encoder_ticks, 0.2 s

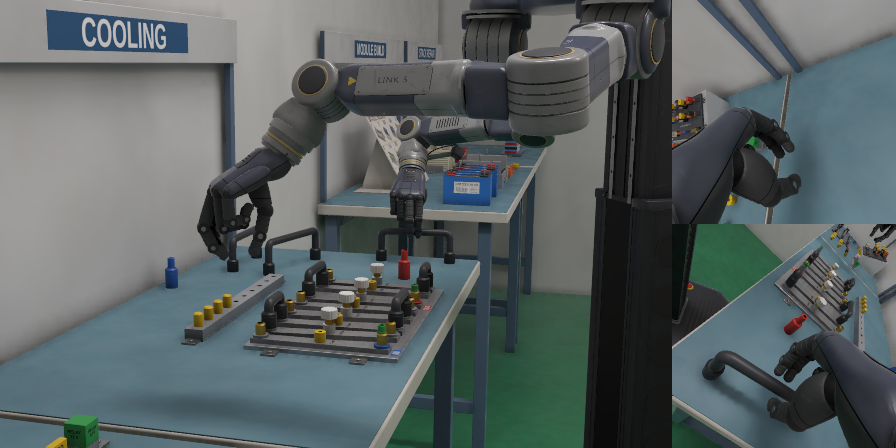R joints -50 -59 89 73 93 -99 -119, 124 -515 72, 0 1 -100, 42 91 1, 27, tips 15 26 124, 23 68 125, 7 68 125, -10 40 66, -21 39 59. L joints 40 78 -90 81 51 -61 48, 622 186 198, 0 0 -100, -100 1 0, 26, tips 15 -26 124, 24 -67 126, 7 -68 126, -9 -40 65, -22 -38 59. Torso joints 671. Base. Camera 788 1361 440, -24 -95 -18, -97 25 0
1479,1373,3057,2880,3111,921,690,27,15,26,124,23,68,125,7,68,125,-10,40,66,-21,39,59,2501,2938,1025,2966,2633,1352,2593,26,15,-26,124,24,-67,126,7,-68,126,-9,-40,65,-22,-38,59,671,0,0,2048

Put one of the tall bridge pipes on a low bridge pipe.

1477,1371,3058,2877,3112,920,688,27,15,26,124,24,68,125,7,68,125,-10,40,66,-21,39,59,2501,2938,1025,2966,2633,1352,2593,26,15,-27,124,24,-67,126,7,-68,125,-9,-40,65,-21,-38,59,671,0,0,2048
